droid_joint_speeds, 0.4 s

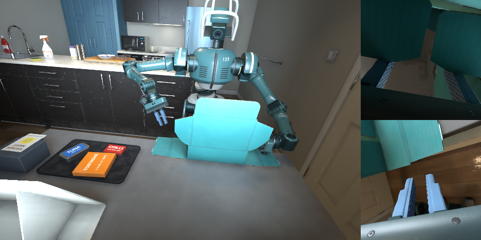R joints 53 77 -64 119 87 -52 43, 434 -252 66, 34 45 -83, -2 -87 -49, 17. L joints 43 31 -41 60 138 -75 84, 543 112 84, 2 -100 -1, 100 2 2, 74. Torso joints 338. Base. Camera 1186 -106 477, -89 -7 -46, -10 99 5

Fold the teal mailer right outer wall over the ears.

[-0.31, 0.01, -0.17, 0.58, -2.17, -0.11, 1.21, 0.82, 0.00, 0.00, 0.00, -0.01, 0.00, 0.00, -0.01, 0.32, 0.000, 0.000, 0.000, 0.000]
